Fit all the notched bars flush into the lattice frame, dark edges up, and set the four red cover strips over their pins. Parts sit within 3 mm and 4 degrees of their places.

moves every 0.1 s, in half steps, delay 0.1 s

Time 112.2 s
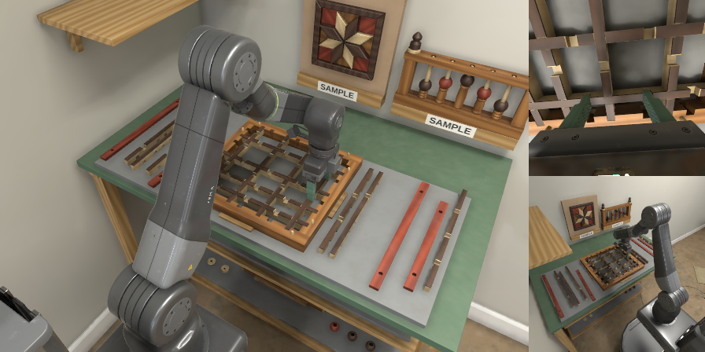C544 R535701446500600500553500585079e483582398

hold
R498498499
hold
R499498498
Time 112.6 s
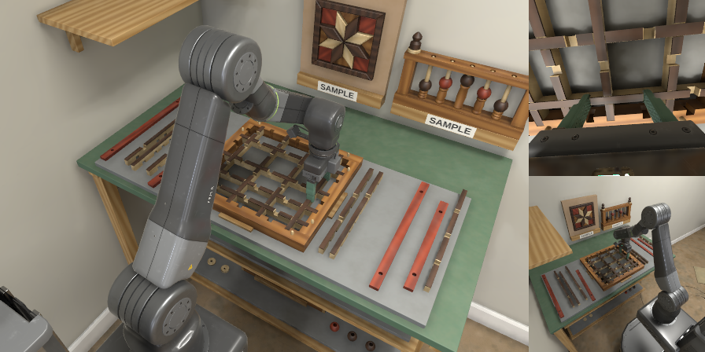C544 R535701446500600500553500585082e483582398

hold
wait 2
R498484499
R499468498
R503454497500502500500
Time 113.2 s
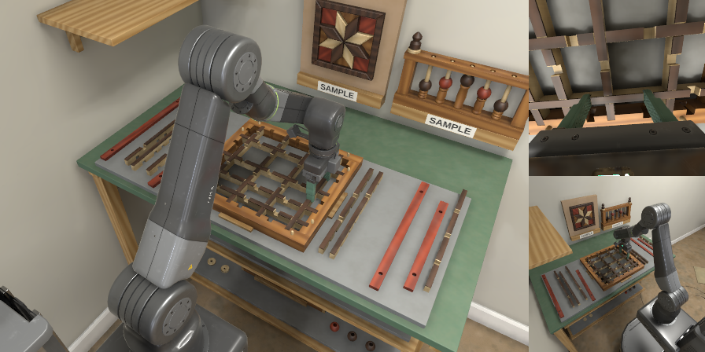C544 R535700446500600500553500585082e482581398

R512452493500508500500
R538468481500522500500
R567488466500540500460
R597498453500558500460
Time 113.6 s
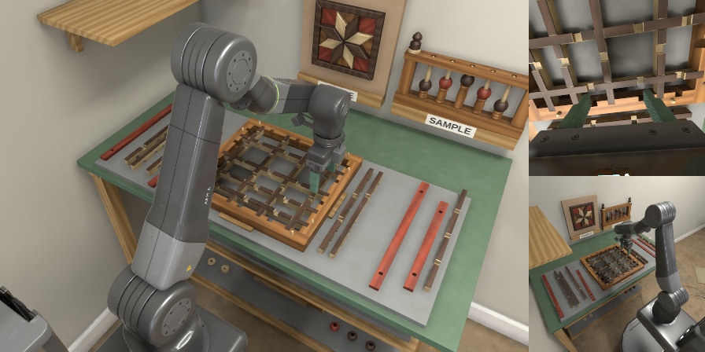C544 R538692444500600500559500580082e482579394

R616500446500570500460
R625500440500574500460
R628498439500574500463
R628498439500576500500
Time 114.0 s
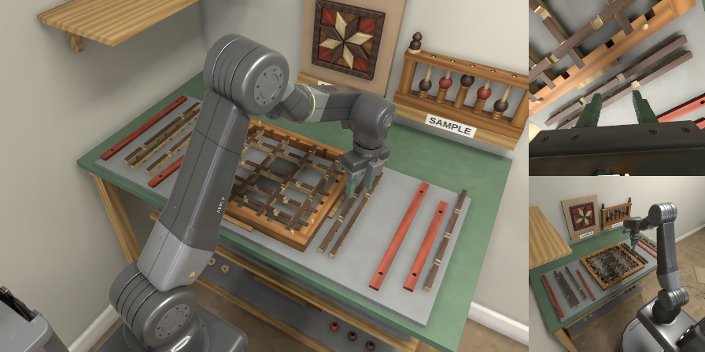C544 R562692433500600500590500544042e495584392

R625500440501576498500
R625500440501576498500
R623500441501574498500
R611512447498568499500
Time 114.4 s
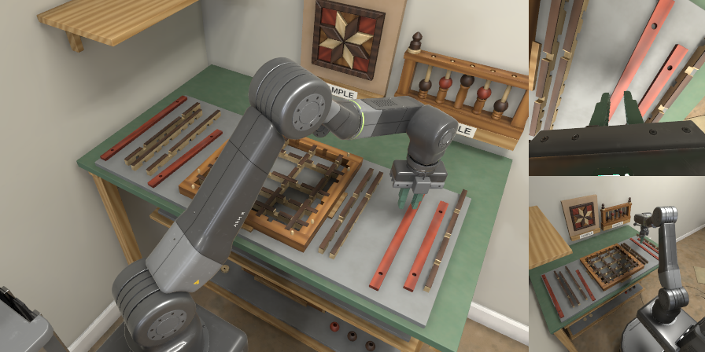C544 R589692420499600500599501489021e511593389

R592526456498556499500
R562528471501538498500
R531520483501520498500
R508508494
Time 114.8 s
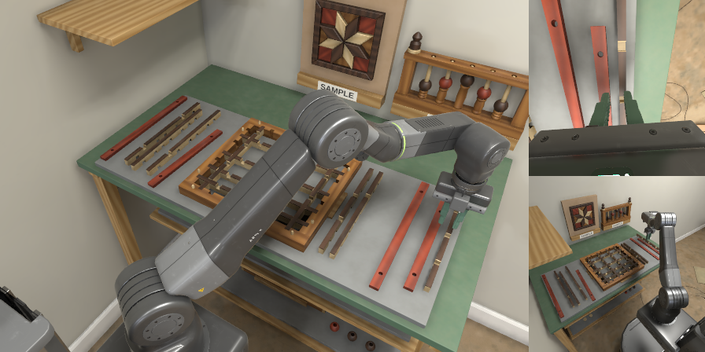C544 R609696411499600500586501450021e526606387

hold
hold
hold
hold
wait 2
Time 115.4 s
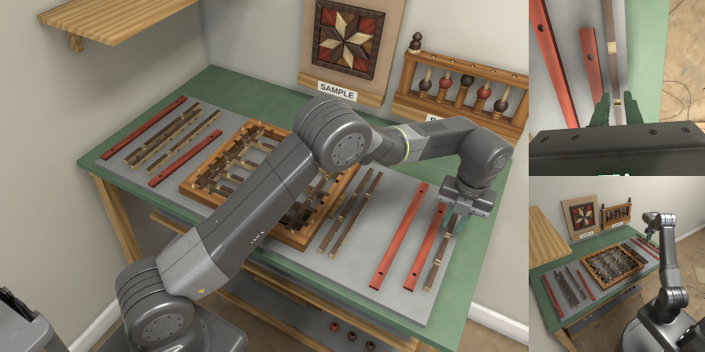C544 R611698410500600500585500447021e527607386

hold
R497508503
R497518503
R498526501
R498524499
R498520499
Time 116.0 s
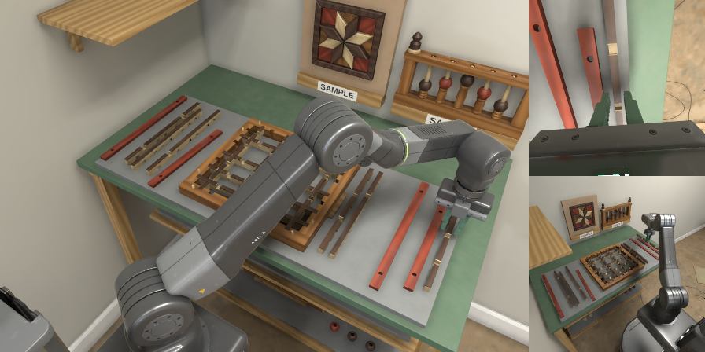C544 R611701410500600500585500447021e527608387

R498512499
R498506499
hold
hold
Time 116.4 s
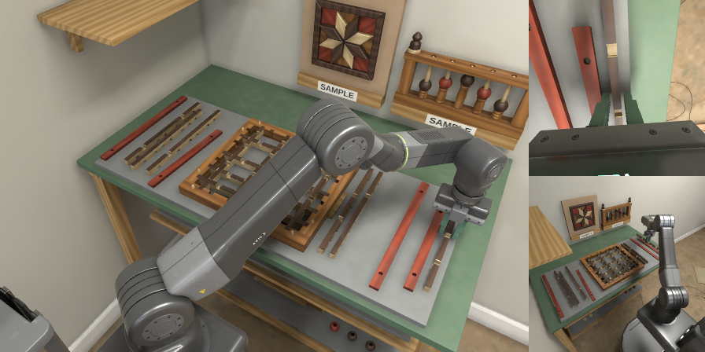C544 R611705410500600500585500447021e528610388

R496498499501500498479
hold
hold
hold
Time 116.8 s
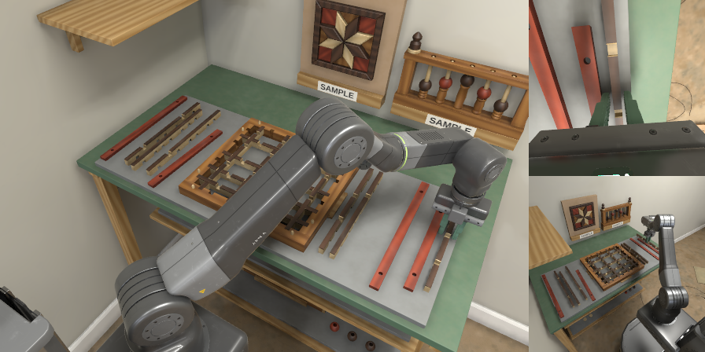C544 R611705410500600500585500447021e528609388

hold
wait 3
R493478504500504500500
R482458514500510500500
R458436534500520500500
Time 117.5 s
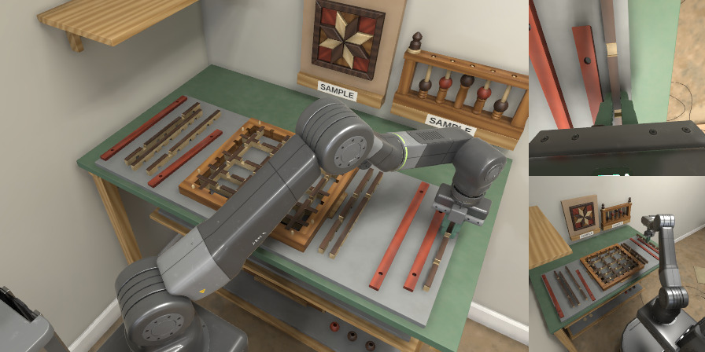C544 R610704411500600500584500446011e528609388

R434428555499532502500
R413444572500542500500
R402472582500548500500
R397490585499550502500
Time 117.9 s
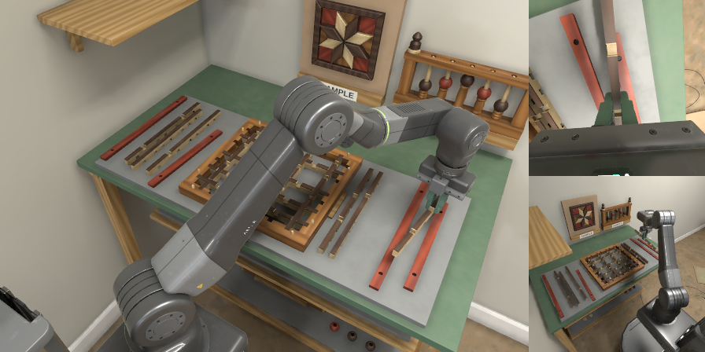C544 R598691421500600500571500429011e517599390

R397494585499552502500
R397498585499552502500
R397498586501552502500
R397498586502552501500
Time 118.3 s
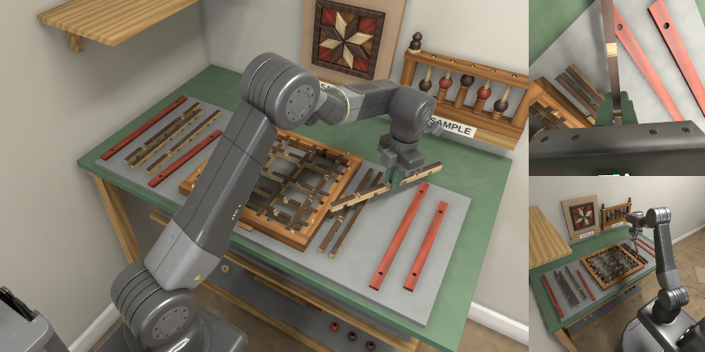C544 R577690440499600499539499408011e504593397

R397498585500552500500
R397498585499552502500
R397498585501552502500
R399498585502552501500
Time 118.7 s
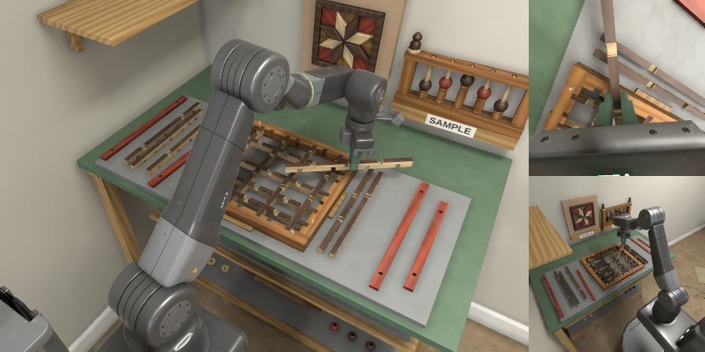C544 R555690459499600499502499400011e493590405

R399498585502550501500
R402498582501550502500
R410498575501546502500
R431498556500536500500
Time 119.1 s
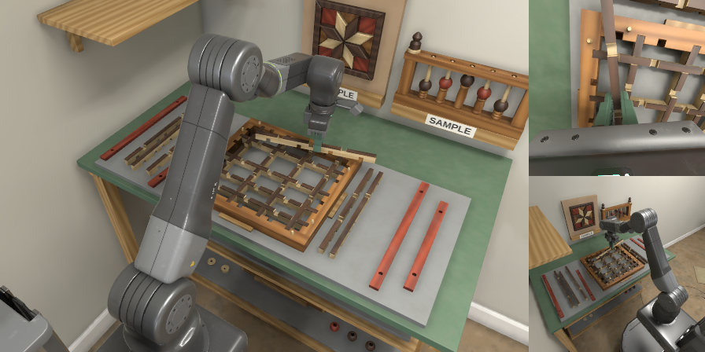C544 R534690477498600500465500406011e482591412

R455500538500524500500
R479510517502512501500
R493520504
R499522498
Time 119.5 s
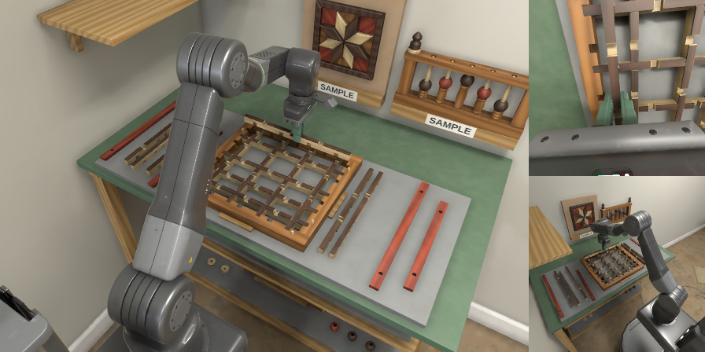C544 R523691486498600501448500415011e477592416

R499516498
R501508498
hold
hold
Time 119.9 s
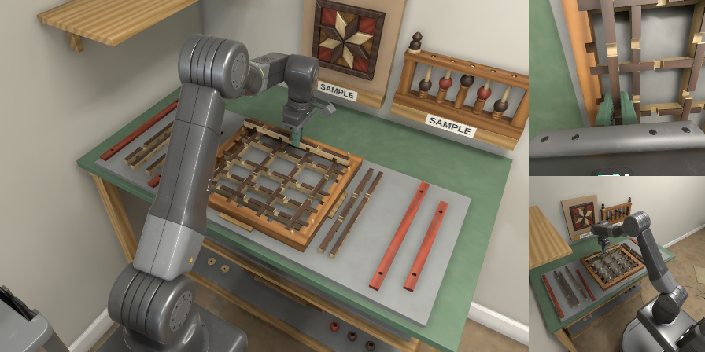C544 R523695486498600501448500415011e478594417

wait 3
R501498496
hold
R501498498
hold
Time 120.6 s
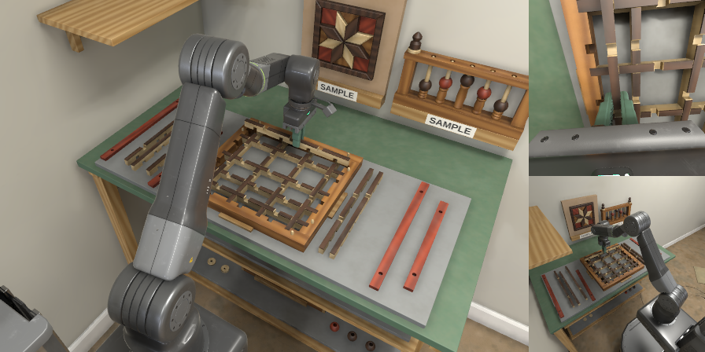C544 R523695486498600501448500415011e478593417

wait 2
R499496498500502500500
R498494499
R498498499
R498504499
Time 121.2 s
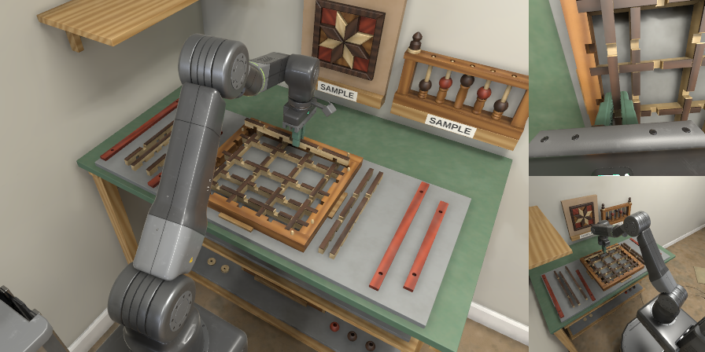C544 R523694486498600501447500415011e478593417

R499510498
R501510496
R503506497
R503502497
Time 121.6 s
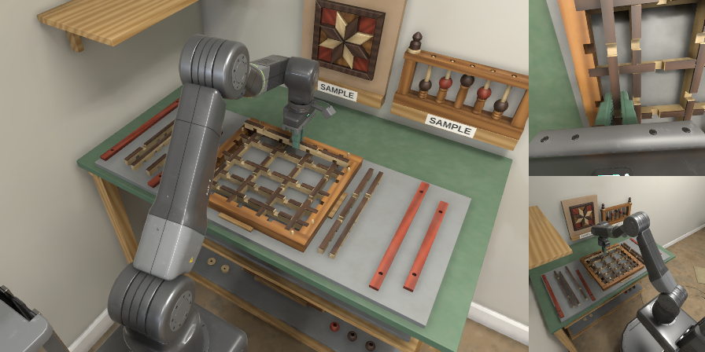C544 R523697486498600501447500415011e478594418

R501504496
R501506496499500498500
R499508498
R498508499499500498500
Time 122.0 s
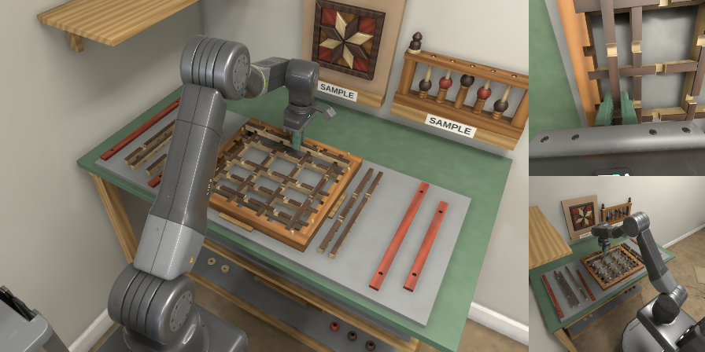C544 R524698486499600500447500415011e478594418

R498510499
R498510499
R498510499
R498510499
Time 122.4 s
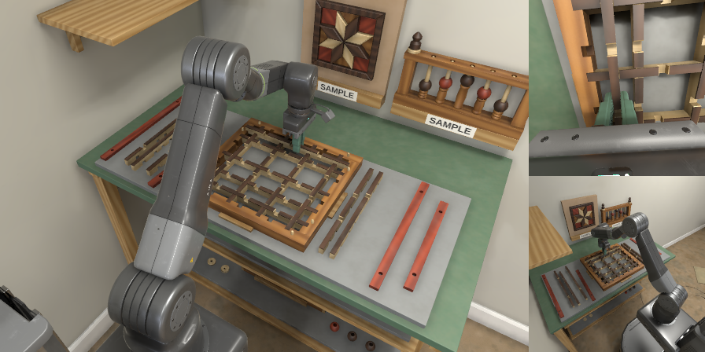C544 R524700486500600500447500415011e478595419

R498510499
R498510499
R498508499
R498506499
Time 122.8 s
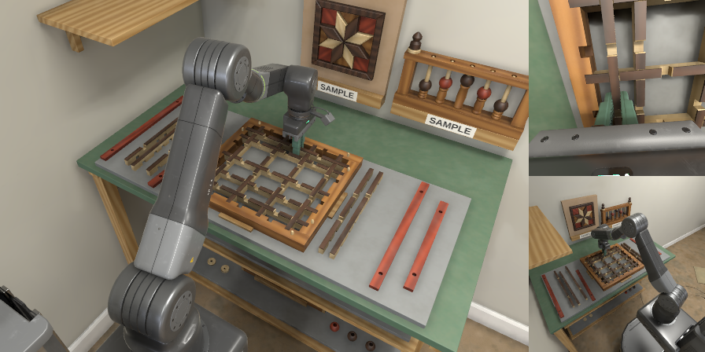C544 R524703486500600500447500415011e479596420

hold
hold
R499498498
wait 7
R499498498500500500510
R501498498500500500508
hold
hold
hold
hold
hold
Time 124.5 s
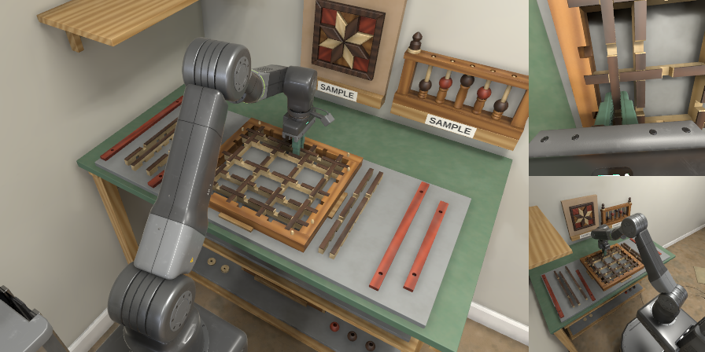C544 R524703486500600500447500415011e479597420

hold
hold
hold
R498484499
R496466499
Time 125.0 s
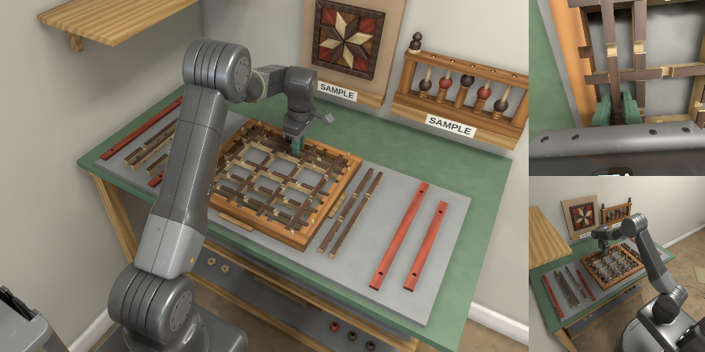C544 R524703486500600500447500415019e479597420

R499446496500498500500
R506440485500492500500
R518460461500472500500
R529484435500450500500
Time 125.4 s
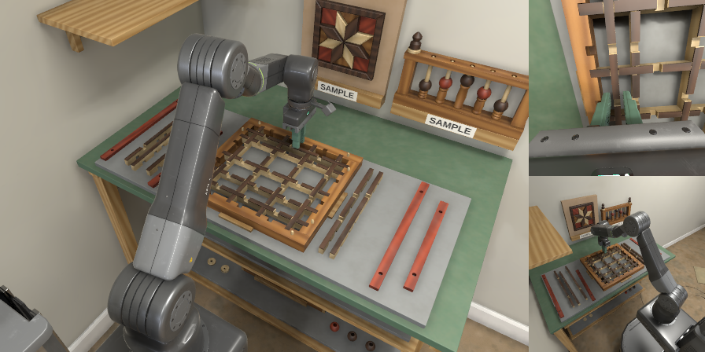C544 R524693485500600500449500414019e477593417

R541496407500430500500
R550498387500416500500
R555498378500408500500
R557498378500406500500
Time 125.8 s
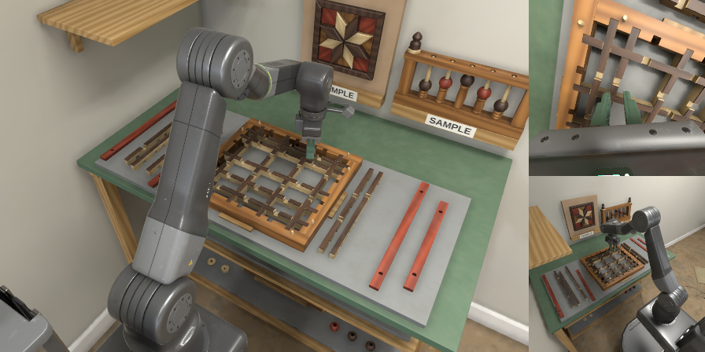C544 R532691467500600500494500400019e480586406

R556498380498406499500
R554502382498408499500
R549514393498416499500
R540526409498430499500
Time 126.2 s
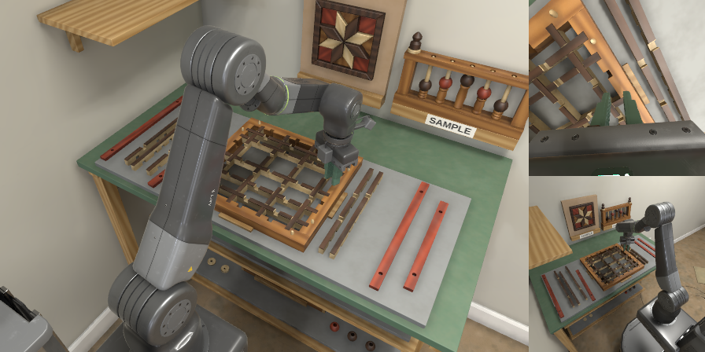C544 R544692442500600500559500419019e485580393

R526528441498452499500
R513522468500474500500
R504510486
hold
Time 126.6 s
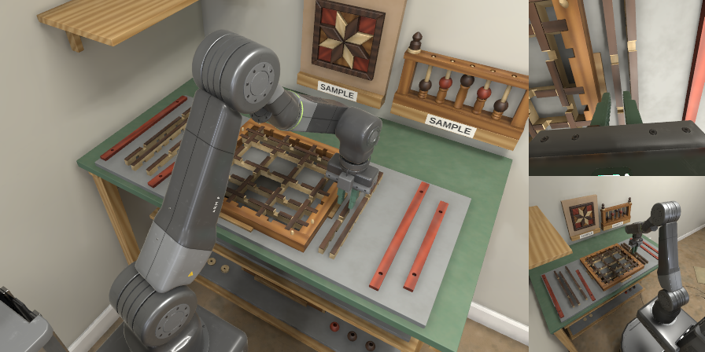C544 R550697428499600500584501446019e490580389

R498498499
hold
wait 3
R498498501
hold
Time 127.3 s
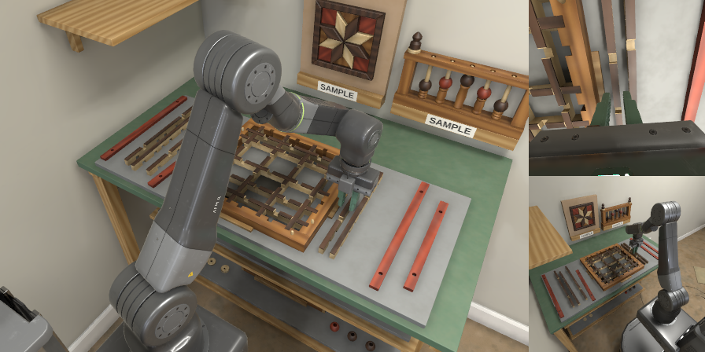C544 R551698427500600500585500447019e490580389

hold
hold
R497510497
R497520497
R499526498
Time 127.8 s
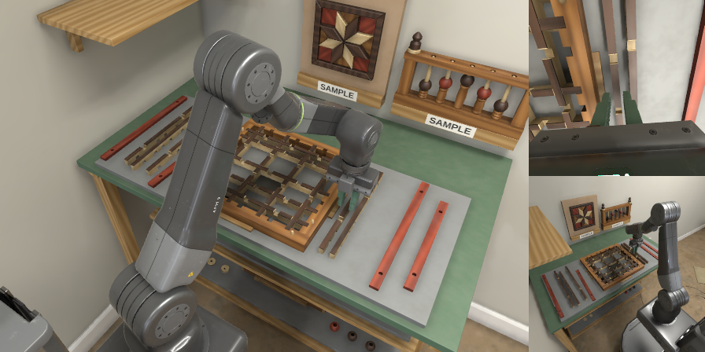C544 R550698428500600500585500447019e490580390

R499526498
R499522498
R498514499
R498506499501498498500
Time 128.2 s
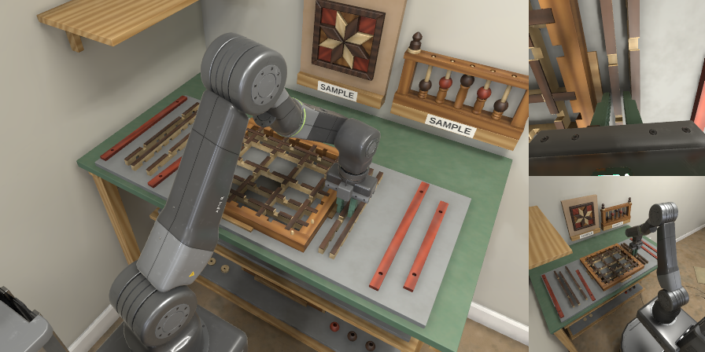C544 R550704427500600500585500447019e492582392

hold
hold
R498498499500500500481
hold
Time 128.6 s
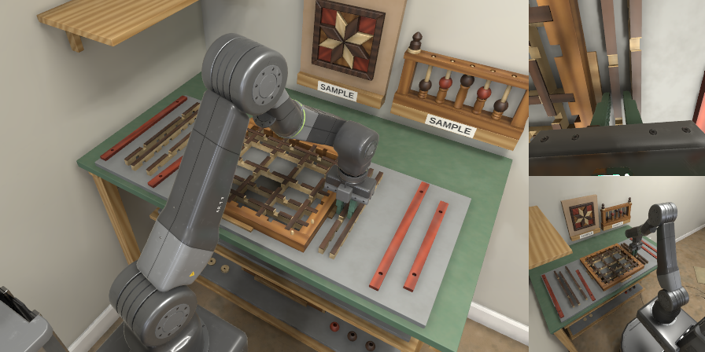C544 R550705427500600500585500448019e492583392

hold
hold
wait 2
R498480499
R496460501500496500500
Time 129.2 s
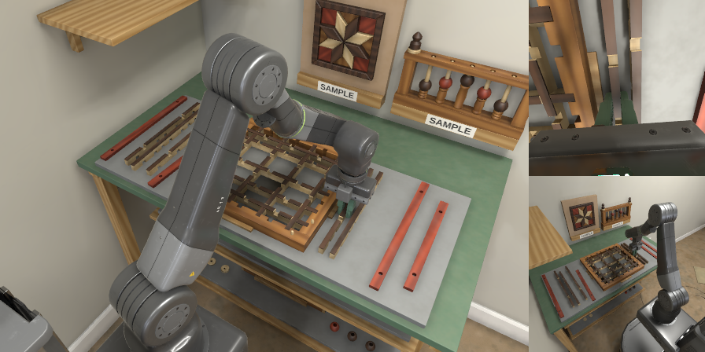C544 R550705427500600500585500447011e492583392

R490438508500480500500
R479428515500462500500
R468444527500440500500
R460472533498422499500
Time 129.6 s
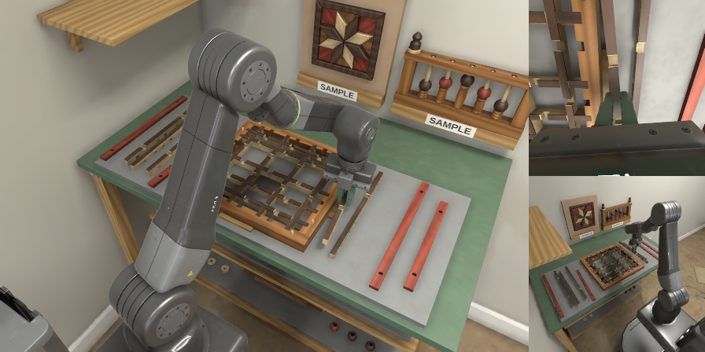C544 R548693429500600500592500460011e487578388

R457492538498412499500
R455496538500410500500
R455498538500410500500
R455498538500410500500
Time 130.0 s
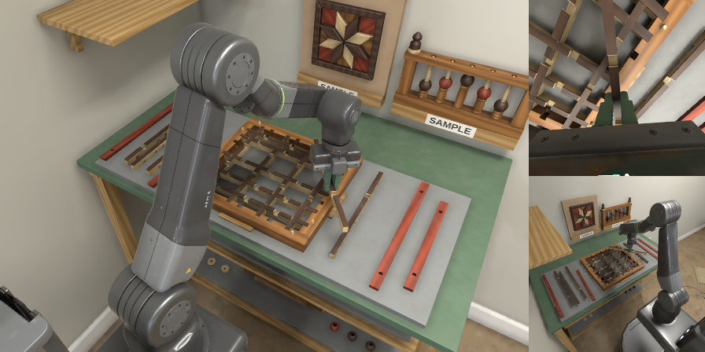C544 R540690437500600499598500521011e481577390

R455498538500410500500
R455498538500410500500
R455498538500410500500
R455500538500410500500
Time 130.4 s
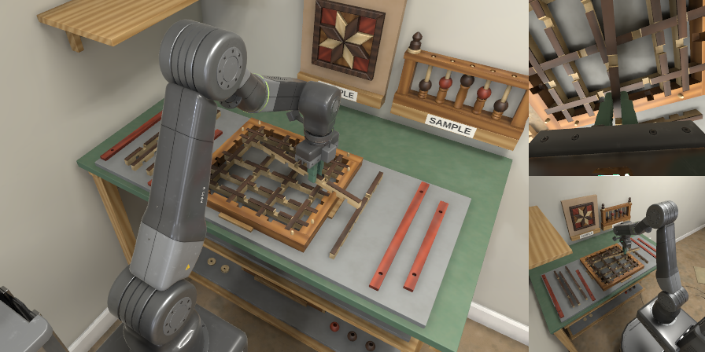C544 R530690446501600499564500577011e477577393

R455500538500410500500
R455498538501408498500
R455498538501408498500
R455498538500410500500
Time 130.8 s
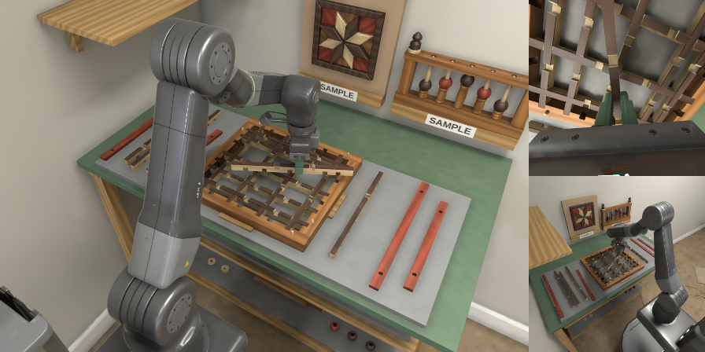C544 R521690454502600500502500600011e472577396

R454498540500410500500
R457500538502412501500
R460510533502420501500
R466520526500432500500
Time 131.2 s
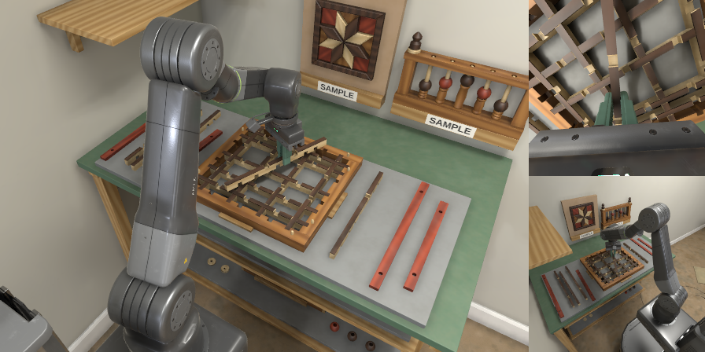C544 R511690463502600501440500580011e468578399

R478520519500454500500
R489516510502476501500
R496508501
R499502498500498500500
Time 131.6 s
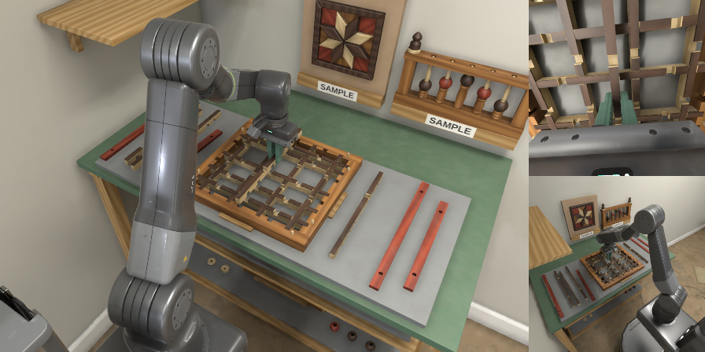C544 R506694467501600502415500553011e467580403

hold
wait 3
R501498496
hold
hold
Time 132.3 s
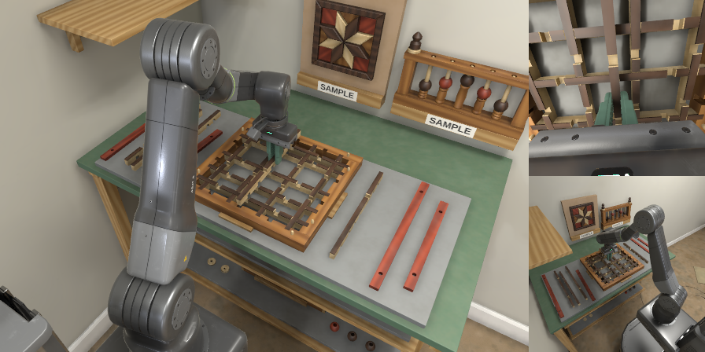C544 R506695467501600502415500552011e467580403

hold
R501500498
R501504498
R501508498
R499510498
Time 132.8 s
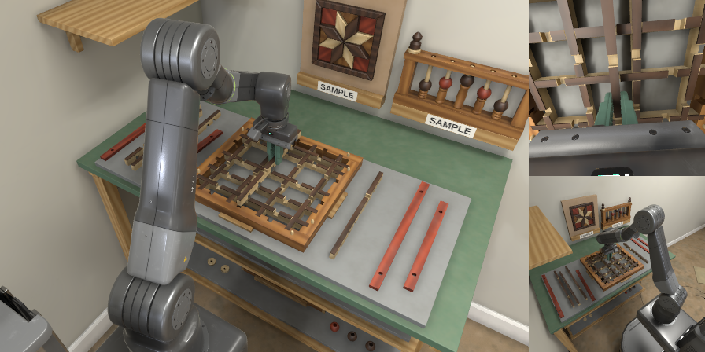C544 R507695467501600502415500552011e467580403

R499508498
R497504495
R498504493
R497504495499500502500
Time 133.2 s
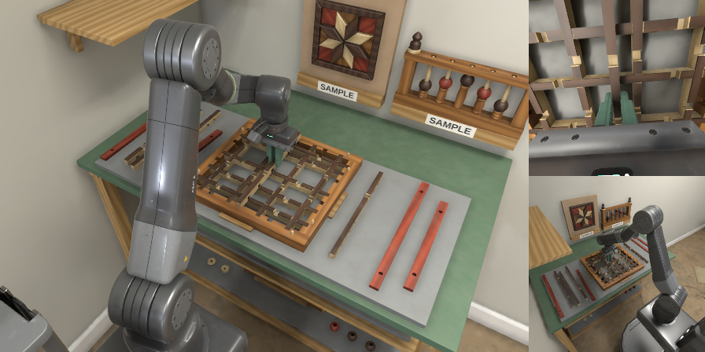C544 R506697467501600502415500552011e468581404

R499508498498500501500
R501510498498500501500
R501510498498500501500
R500510500
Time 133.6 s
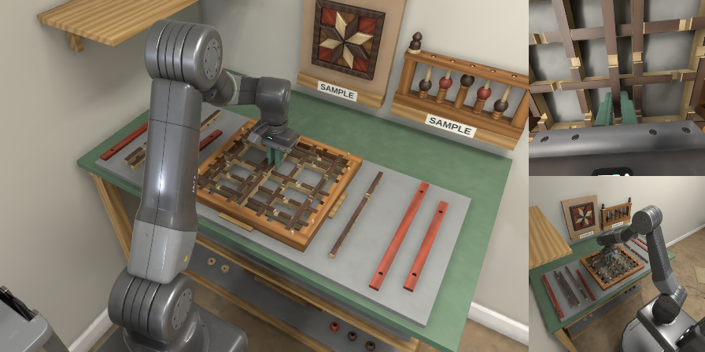C544 R506699467500600501415500552011e468582405

R500510500
R500510500
R501510498
R501510498
